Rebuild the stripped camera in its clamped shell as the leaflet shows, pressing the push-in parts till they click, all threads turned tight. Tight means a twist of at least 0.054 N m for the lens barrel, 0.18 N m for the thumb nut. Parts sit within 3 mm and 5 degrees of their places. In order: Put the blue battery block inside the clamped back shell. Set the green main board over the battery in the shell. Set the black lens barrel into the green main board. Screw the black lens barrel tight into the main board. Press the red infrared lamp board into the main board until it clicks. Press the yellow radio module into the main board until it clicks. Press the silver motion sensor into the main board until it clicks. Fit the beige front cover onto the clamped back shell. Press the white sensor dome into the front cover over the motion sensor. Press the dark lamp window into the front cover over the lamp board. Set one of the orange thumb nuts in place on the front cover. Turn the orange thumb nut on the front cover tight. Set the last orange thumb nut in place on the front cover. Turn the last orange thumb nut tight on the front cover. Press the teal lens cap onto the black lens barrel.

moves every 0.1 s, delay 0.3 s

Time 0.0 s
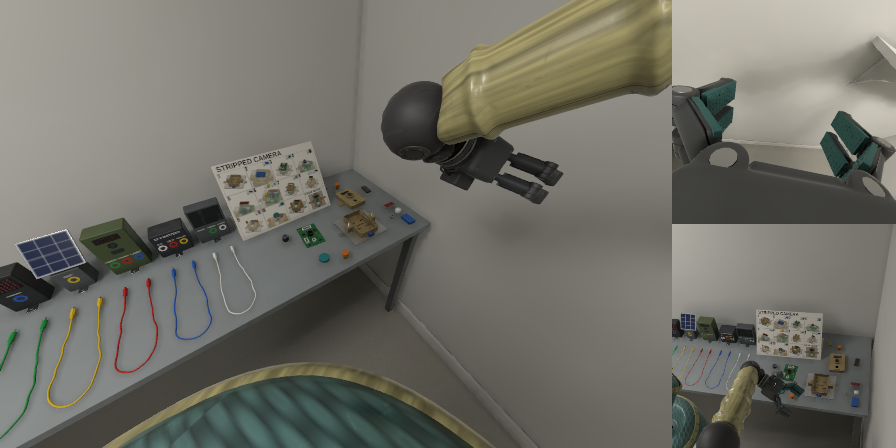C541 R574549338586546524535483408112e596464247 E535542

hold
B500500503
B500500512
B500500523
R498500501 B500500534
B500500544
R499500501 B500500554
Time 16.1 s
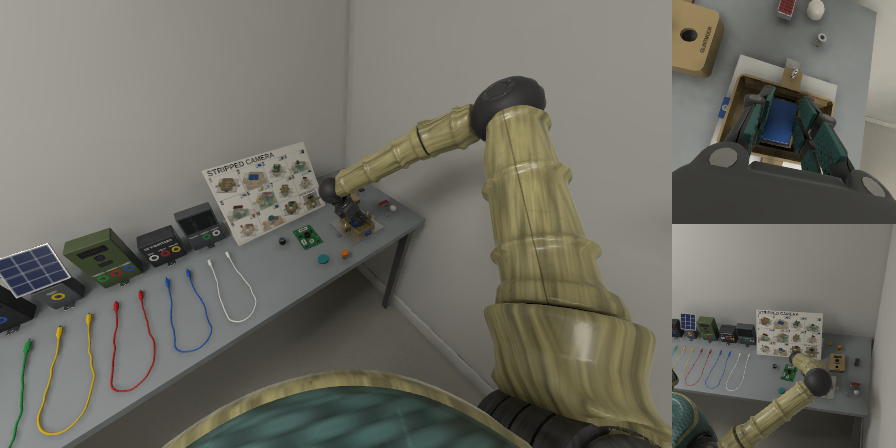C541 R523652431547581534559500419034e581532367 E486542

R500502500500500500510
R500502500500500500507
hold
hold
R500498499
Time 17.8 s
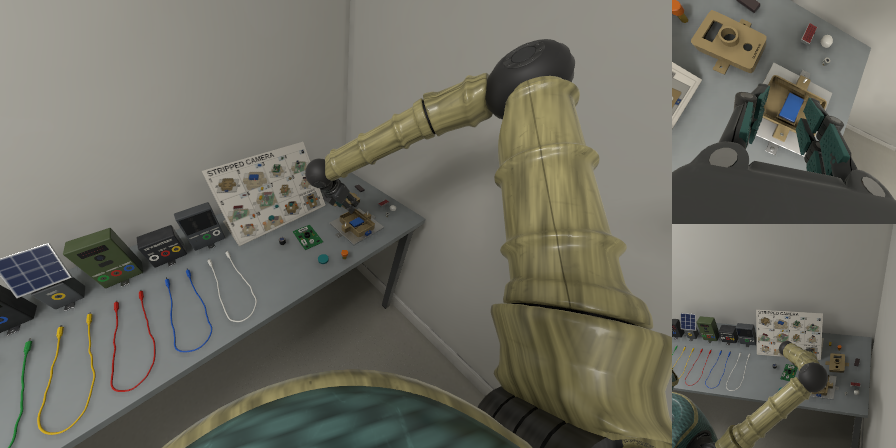C541 R508631427539581544575500434048e579519362 E486542

R458505489500481500500
R459505488500481500500
R460508488500483501500
R465513491500485501500
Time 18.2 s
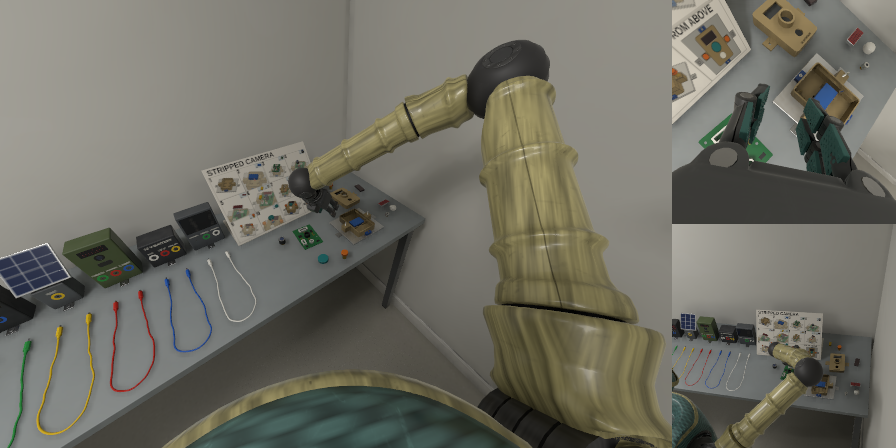C541 R489633422525581553591500458048e571519364 E486542

R480519495
R495521498500497500500
R501516500
R500508500
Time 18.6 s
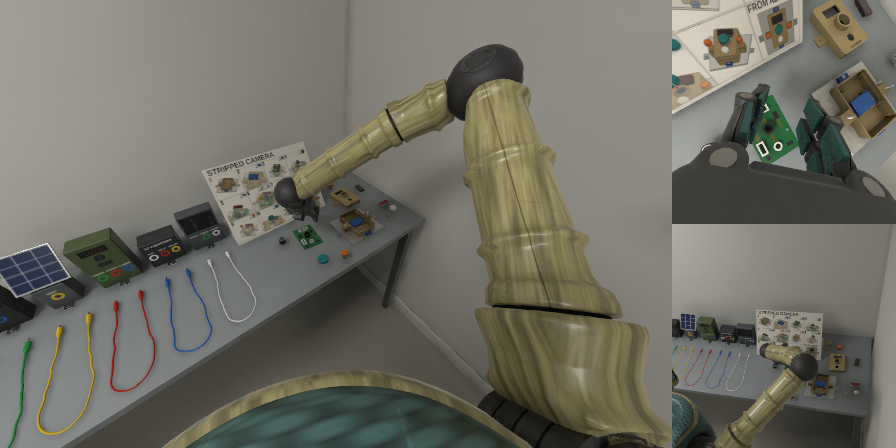C541 R472637417511581558598500482048e563521366 E486542

hold
hold
R501500500
hold
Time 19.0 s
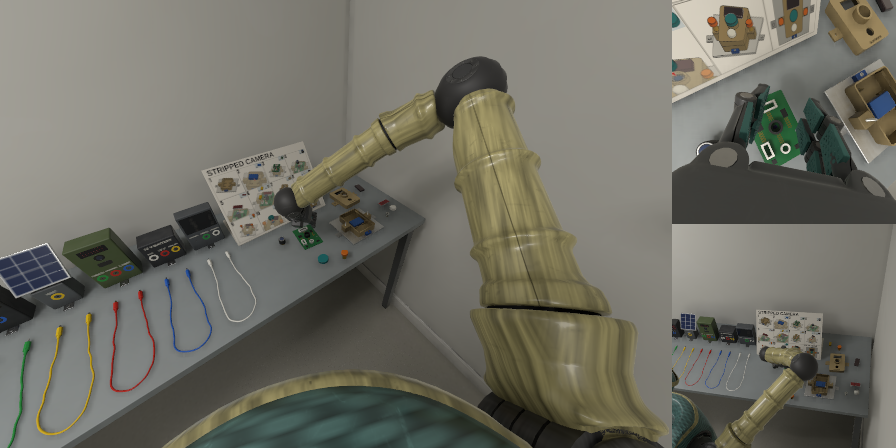C541 R471644417509581558599499485048e560525368 E486542

hold
hold
R500505499
R500511499
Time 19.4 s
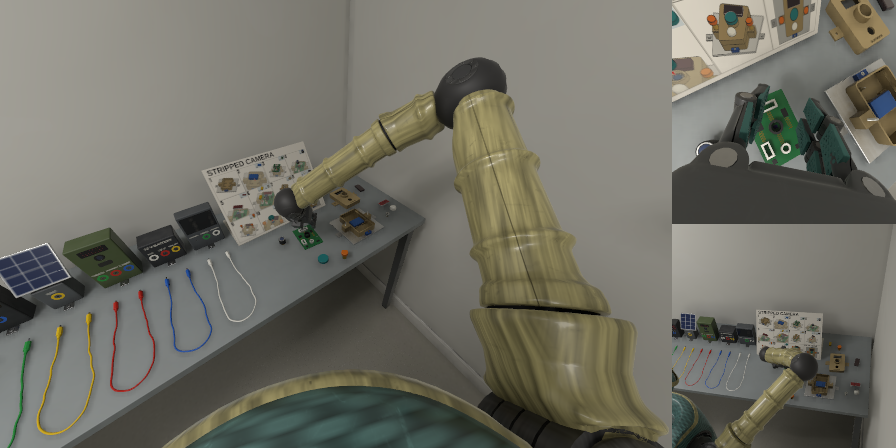C541 R471644417509581558599500485048e560525368 E486542

R500516500
R500518500500500501500
R500514499
R501509499
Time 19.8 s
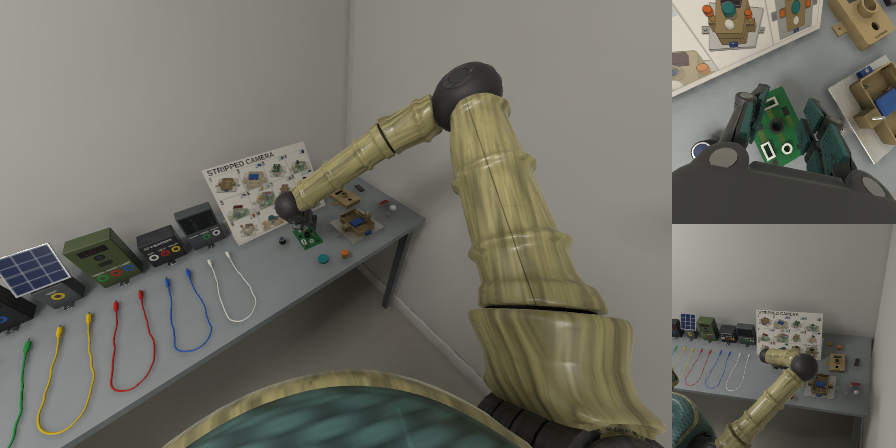C541 R471648417509581558599499485048e560527369 E486542

R500504500
hold
hold
hold
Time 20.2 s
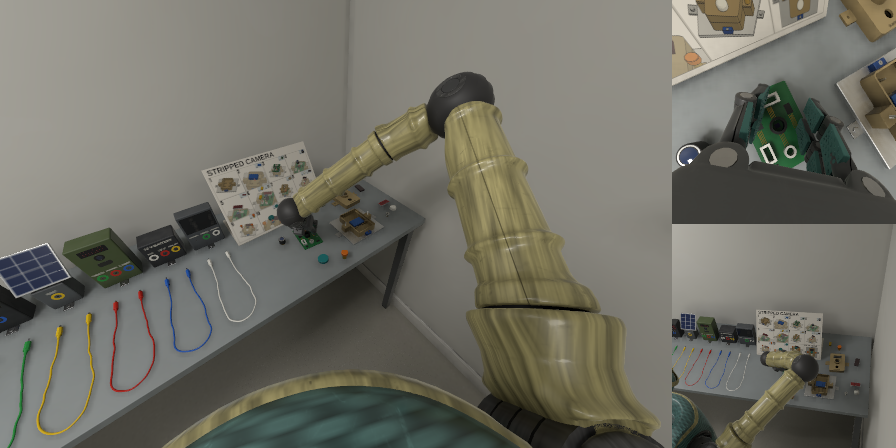C541 R471653417509581558599500485048e559531370 E486542

R500499500500501500464
R500498500
R500492500
R501482500
R503468500
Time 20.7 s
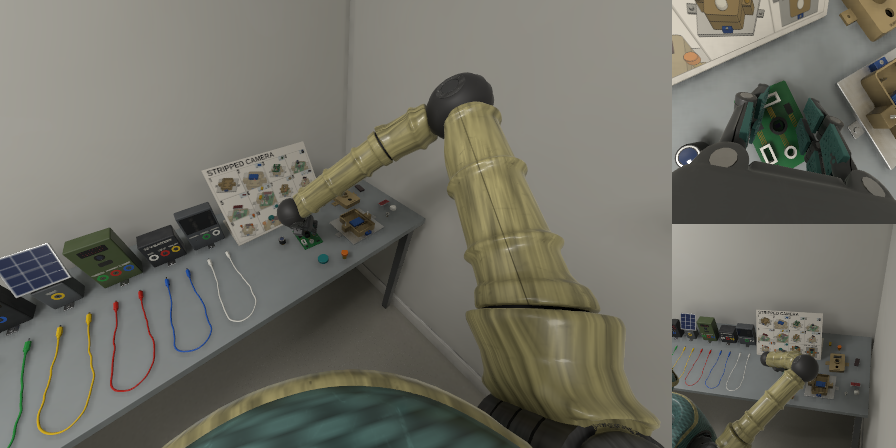C541 R471653417509581558599500484043e559531370 E486542

R509459502500499500500
R524465508500498499500
R539479513499498499500
R547490515499498500500
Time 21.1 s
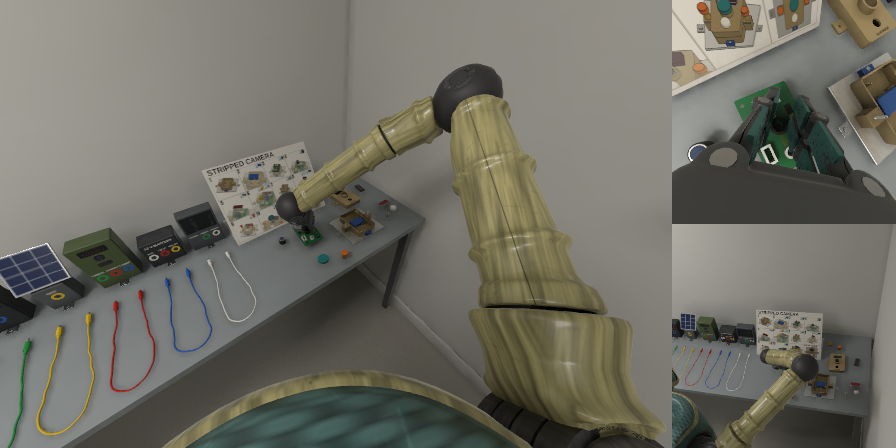C541 R472646417509581558599500484022e561526368 E486542

R550495516500498500500
R550496516501497500500
R550497516
R551497516500498500500
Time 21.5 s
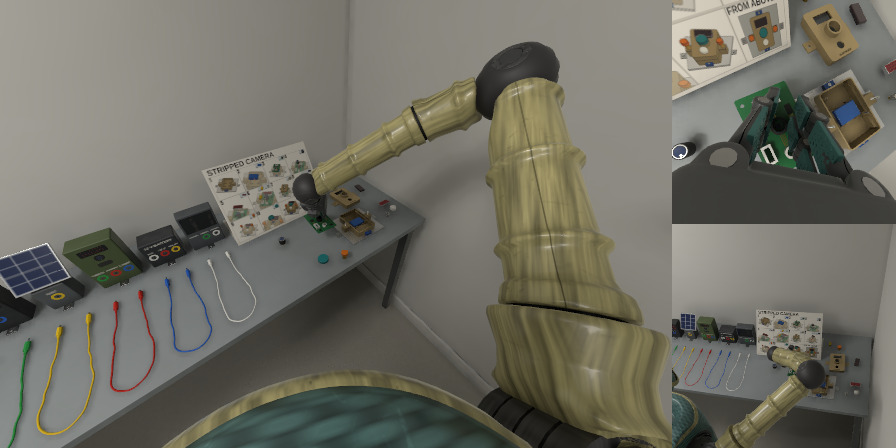C541 R487635422508581558599500487022e578520362 E486542

R549498515500498500500
R539503512500498500500
R526509509
R512513504
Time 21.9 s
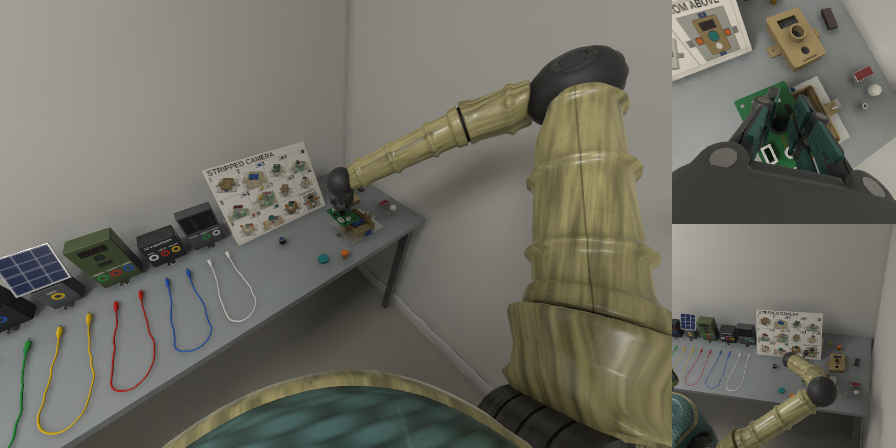C541 R509634429505581558600500491022e599521356 E486542

R503512501
R499510500
R499508499
R500505499
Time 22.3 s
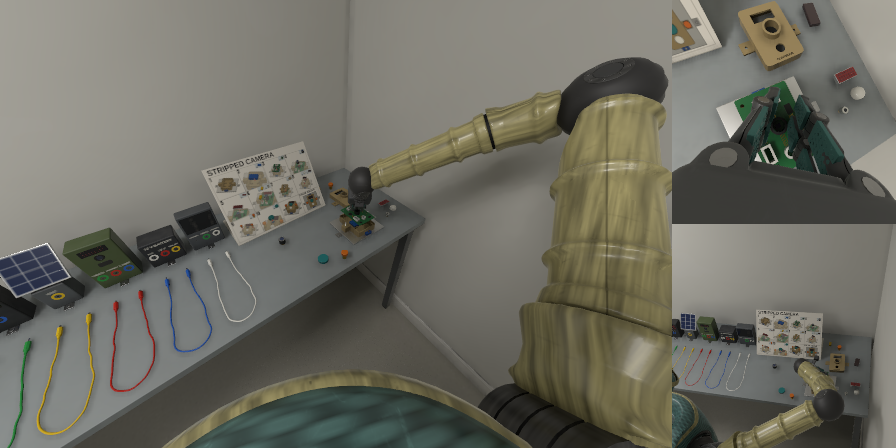C541 R522637433504581558600500493022e609524353 E486542

R500501500
hold
R498499500
hold
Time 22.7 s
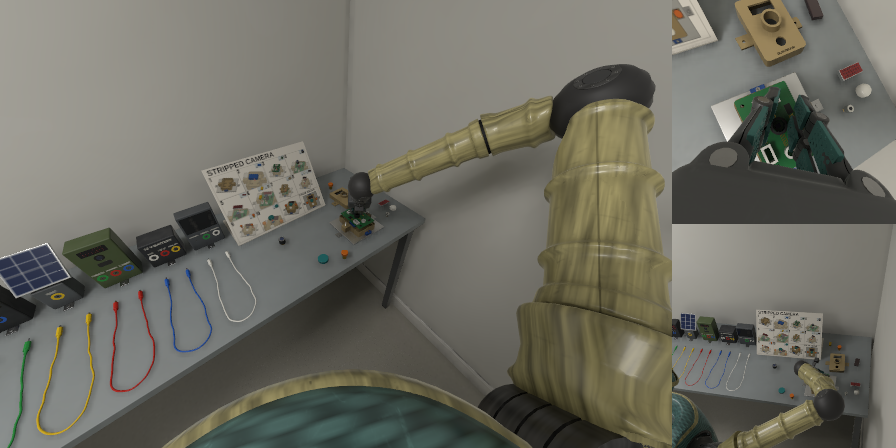C541 R522641433504581558600500493022e608526354 E486542

hold
R500499499500499500500
hold
hold
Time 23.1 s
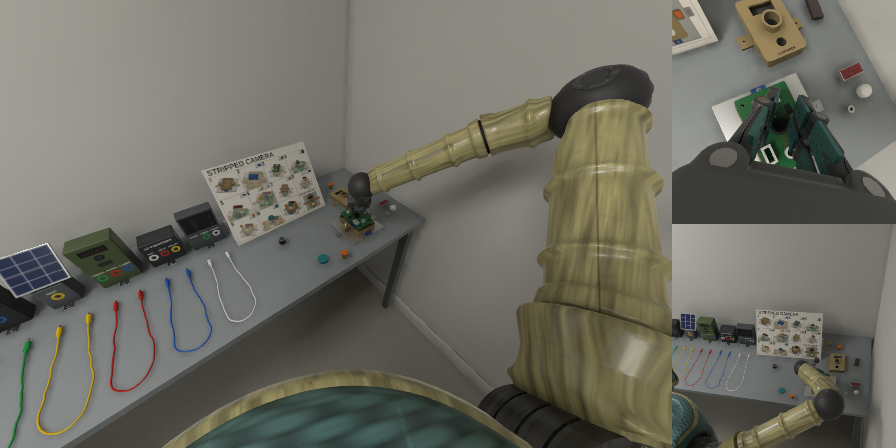C541 R522641433504581558600500493022e608526354 E486542

R501502500500501500500
R501504500
R500505500
R499506500
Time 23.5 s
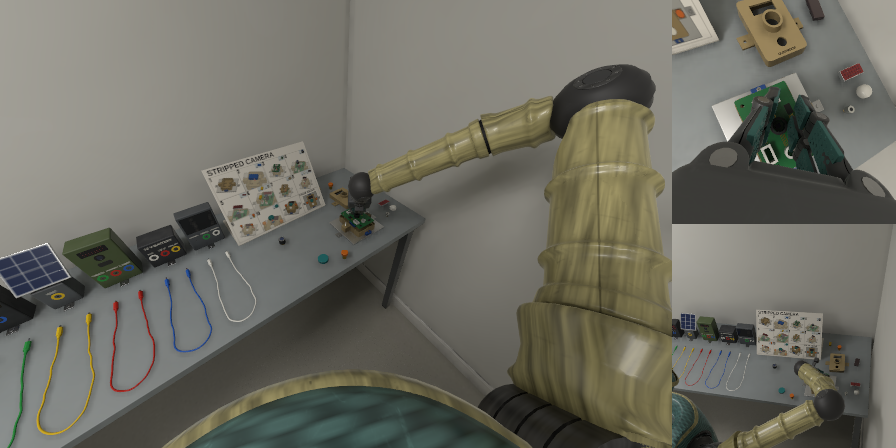C541 R522641433503581558600500494022e608526354 E486542

R499507499
R500508499
R500508500
R500507500
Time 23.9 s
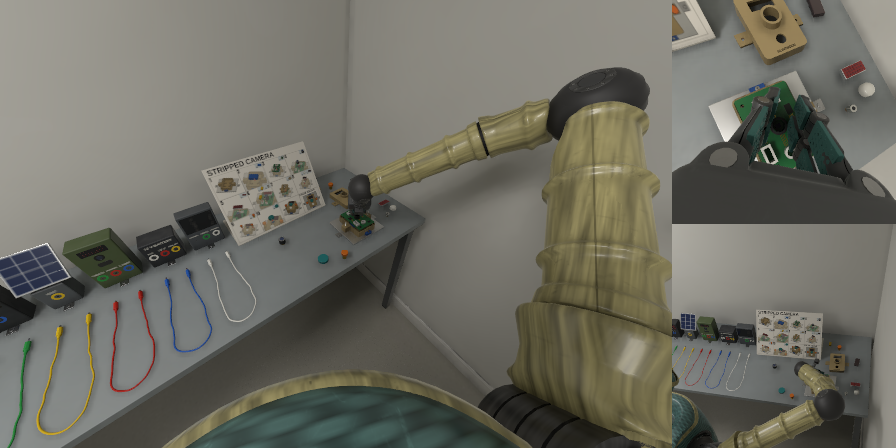C541 R522643433504581558600500493022e608527355 E486542

hold
hold
R500502499500500499511
hold
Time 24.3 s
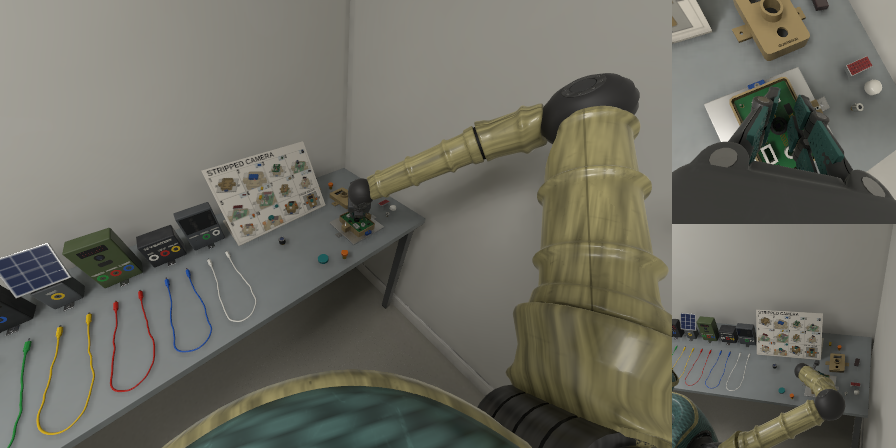C541 R522646433504581558600500493022e607529356 E486542

R500501499500500500500
R499499500
R499495500
R499488500
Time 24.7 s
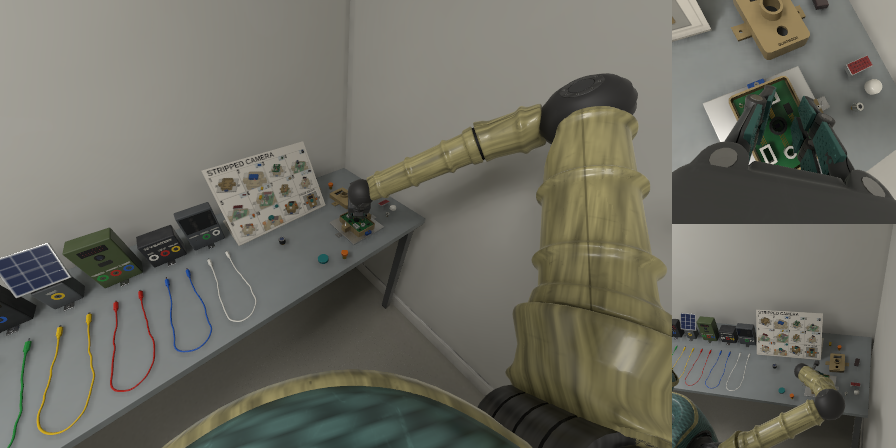C541 R522647433504581558600500493033e607529356 E486542

R498476499
R495463497499499500500
R484464493496495500515
R467478487492491500500
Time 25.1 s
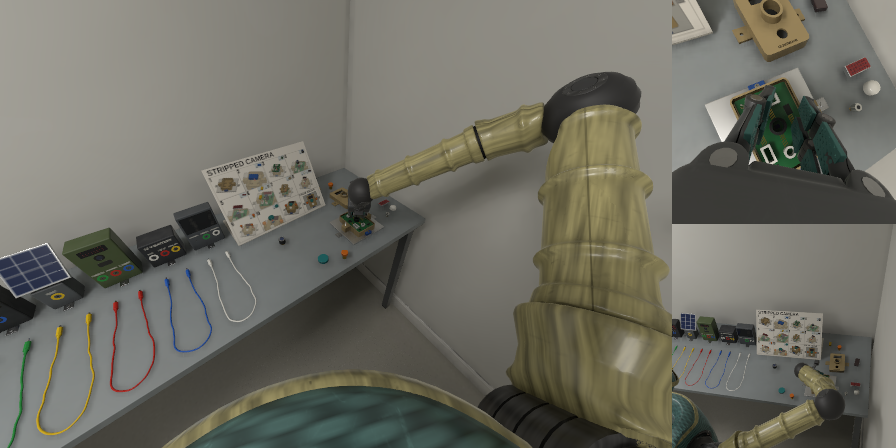C541 R522645433504581558600500493033e608528356 E486542

R455493483489488499500
R450501482488487499500
R450504480488487498500
R451505480488486498500
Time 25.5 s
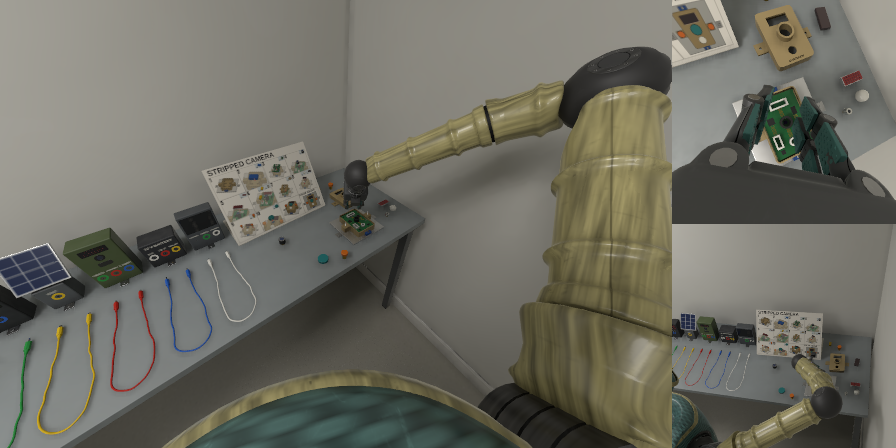C541 R517632431501583555600500498037e606520353 E486542

R451505481488486498500
R451505481488487497500e468512517
R450505481489487497500
R451505481489486496500
